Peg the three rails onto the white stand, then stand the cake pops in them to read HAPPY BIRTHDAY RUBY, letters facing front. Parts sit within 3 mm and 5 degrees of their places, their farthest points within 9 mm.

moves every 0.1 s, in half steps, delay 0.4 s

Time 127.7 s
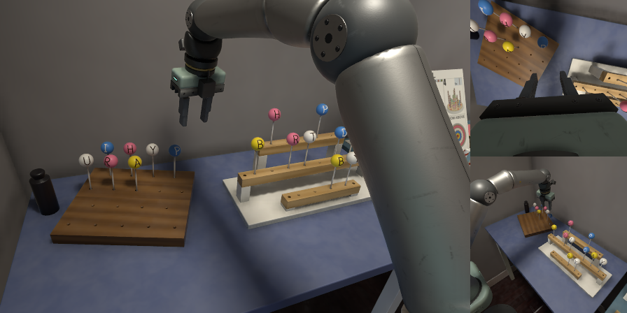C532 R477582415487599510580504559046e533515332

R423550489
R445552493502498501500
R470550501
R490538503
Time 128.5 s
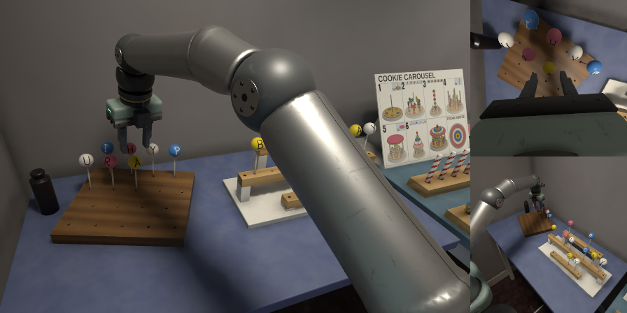C532 R444599410485598510577505564046e513532336

R497518501
R495534502
R494540504
R494536504500500500497
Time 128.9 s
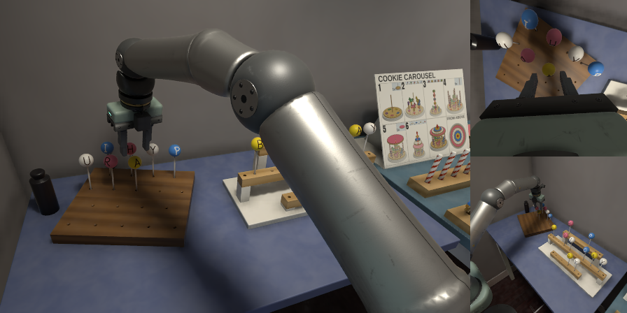C532 R444600410485598510577505564046e513533337

R495532502
R497526503500500500497
R499512502
R499504502500500500497
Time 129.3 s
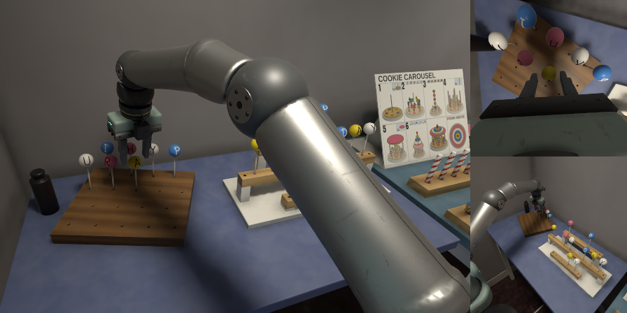C532 R443607410485598510577505564046e512535338

hold
R501500498500500500497
hold
R500500500500500500497
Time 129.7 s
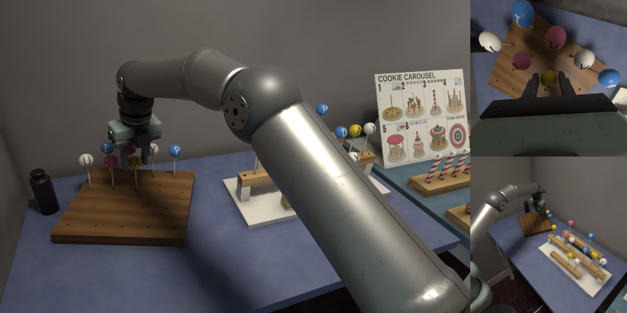C532 R443612411485598509577505564037e511538339

R500498500
R500482500
R500462500
R506442502
R513428501500502500500
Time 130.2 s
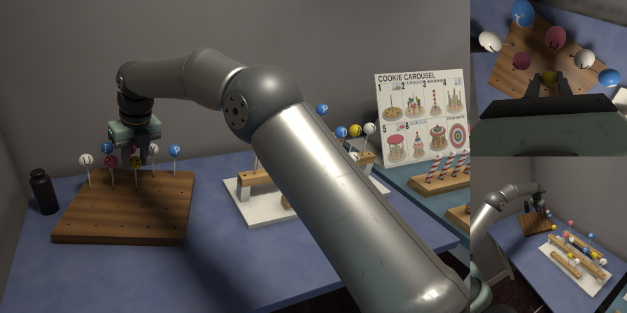C532 R443612411485598509577505564033e511538339

R533418502500504500500
R555418502500506500500
R572424502500506500500
R582434500499506497500
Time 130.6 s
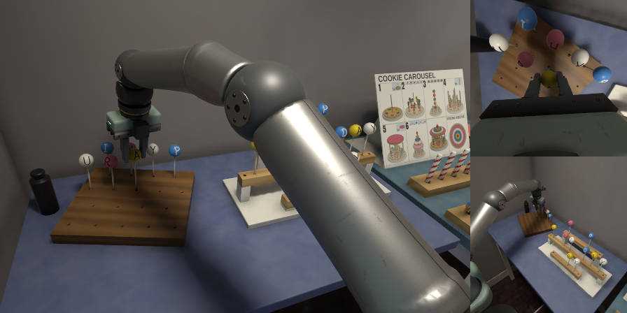C532 R443604411485598509577505564033e511536338

R592446501499508497500
R596454501499508497500
R599456500499508497500
R599458500501508498500
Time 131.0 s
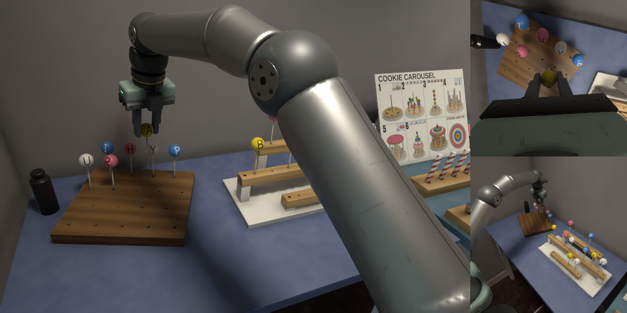C532 R454587411486598510579505561033e519525335

R601462501501508498500
R601462501499510497500
R599464500499510497500
R599464500499510497500
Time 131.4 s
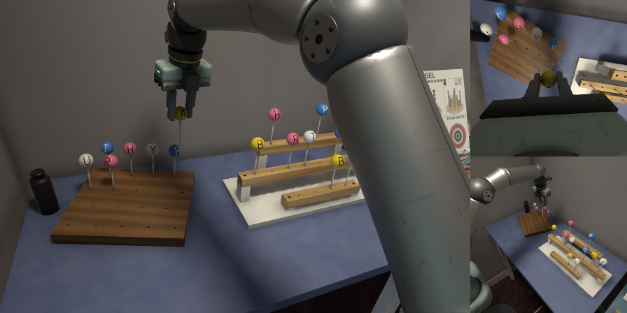C532 R475576411488599511583504556033e531514329

R603466499499508497500
R604470504499508497500
R599478515501510498500
R597486533501510498500
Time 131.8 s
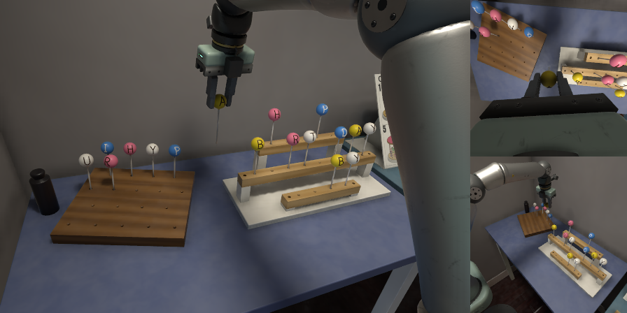C532 R497567411490599512587503550033e542506323

R586500555499508497500
R572514573499506497500
R557526584499506497500
R546536586501508498500
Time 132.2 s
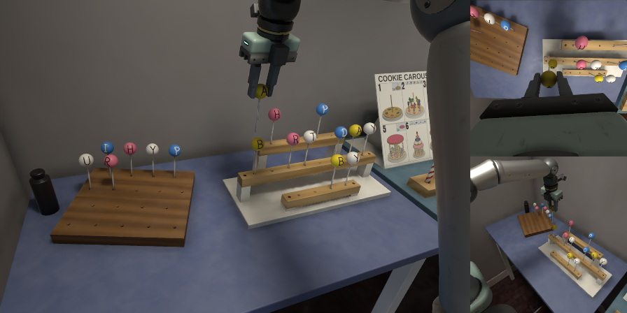C532 R520561413492599512590502544033e550502319

R535550576
R526558560500504500500
R517554534
R506546513503502499500
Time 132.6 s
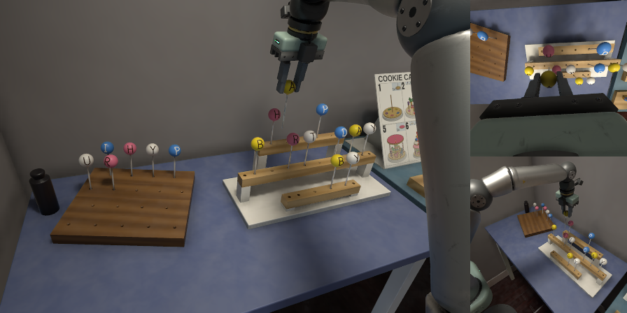C532 R536563427494599512592501539033e553509331

R500526500
R501508498500500500500
R500500500
hold
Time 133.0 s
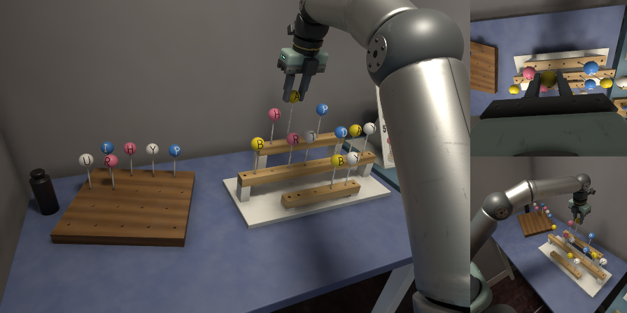C532 R543575441495599511593501536033e554521344

hold
hold
R501508498
R499516497501500498500
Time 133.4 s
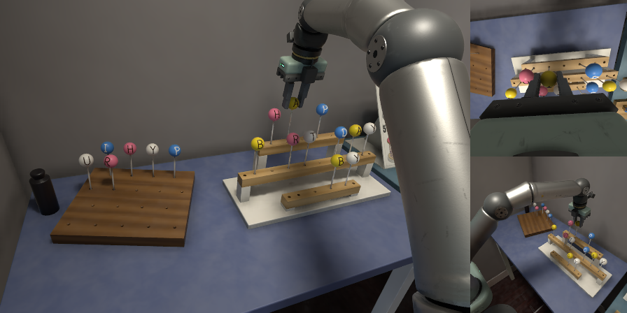C532 R543578441495599512594500535033e554520343

R498518499
R500518500
R501524498
R500526500
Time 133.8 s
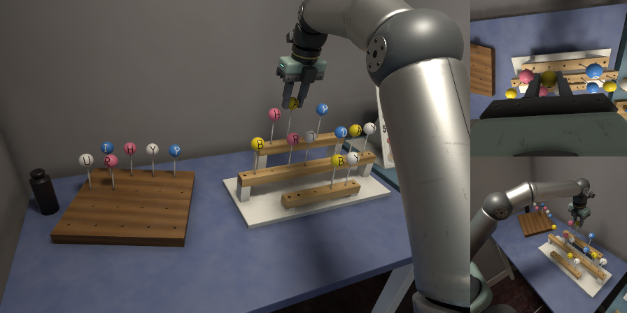C532 R543579441495599512594500535033e554520343

R500516500
hold
hold
hold
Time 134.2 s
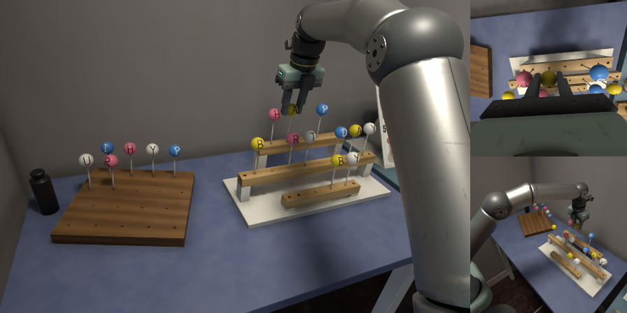C532 R543583440496599512594499535033e554520343

R500504500500500500506
hold
hold
R500498500
R501484498
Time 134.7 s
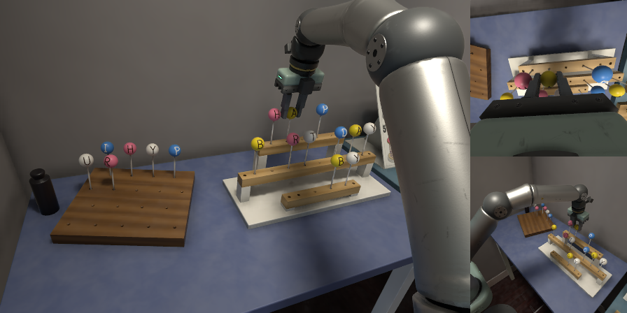C532 R543585440496599513594500535033e554520343

R501462498
R497442497
R490434492500498500500
R466440487500494500500
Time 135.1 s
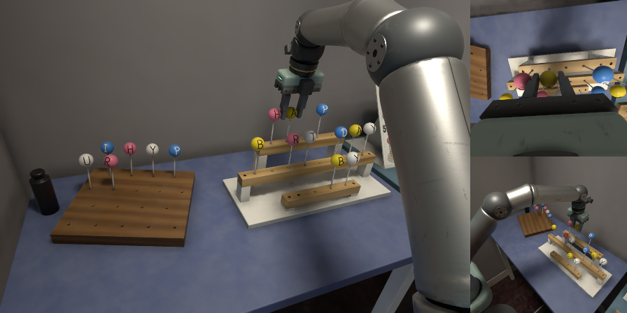C532 R543585440496599513594500535039e554520343

R436450482499492502500
R412468479499490502500
R400488476501488503500
R395506477501486503500
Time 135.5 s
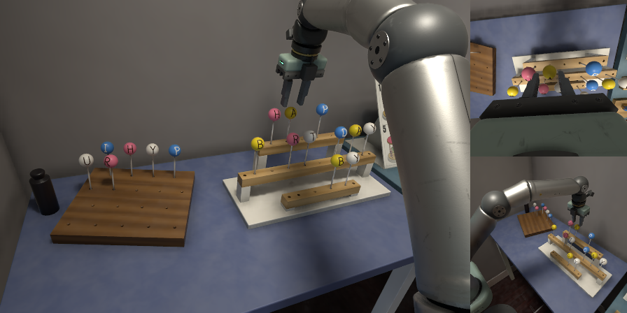C532 R542574439496599513593499536039e554519342

R396520481499484504500
R397530484499482504507
R397536484499482504500
R399542484500484504500
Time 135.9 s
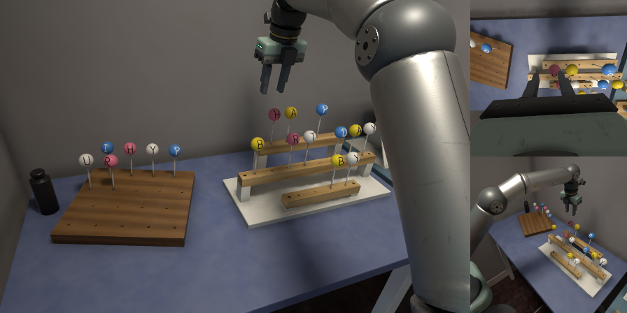C532 R524567435493599513590501543039e547517339

R400546487500484504500
R403550484499484502500
R405552485501486503500
R413560487500488504500
